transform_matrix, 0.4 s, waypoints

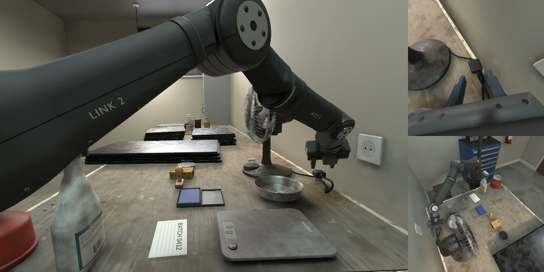R 907 -94 82, 66 25 -71, 44 -89 10, 47. Camera 144 -267 291, 71 69 -14, 70 -72 -3
matrix: 0.604 0.441 0.664 0.907 0.378 -0.892 0.248 -0.094 0.702 0.101 -0.705 0.082; gripper: 0.047

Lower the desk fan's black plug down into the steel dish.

matrix: 0.612 0.417 0.672 0.955 0.362 -0.903 0.232 -0.073 0.703 0.101 -0.704 0.028
